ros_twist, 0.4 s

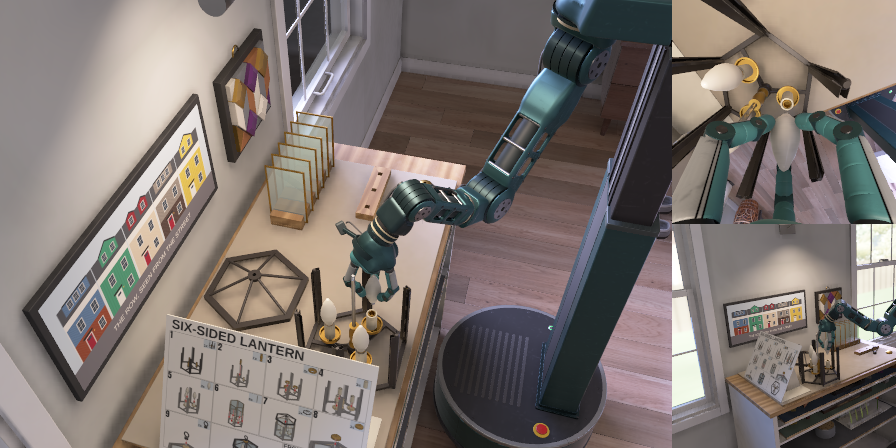R 393 409 1018, 3 5 -100, -83 -56 -5, 29, tips 0 -20 152, 20 12 152, -21 12 152. Base. Camera 174 1265 2116, 23 -66 -71, -95 -30 -3

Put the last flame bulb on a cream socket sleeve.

twist: {linear: {x: 0.003, y: -0.003, z: -0.062}, angular: {x: 0.00, y: 0.00, z: 0.00}}
gripper: {position: 0.014}
thumb: {thumb_x: 0.000, thumb_y: 0.000, thumb_z: 0.000}
index: {index_x: 0.000, index_y: 0.000, index_z: 0.000}
middle: {middle_x: 0.000, middle_y: 0.000, middle_z: 0.000}
cmd_vel: {linear: {x: 0.000, y: 0.000}, angular: {z: 0.000}}
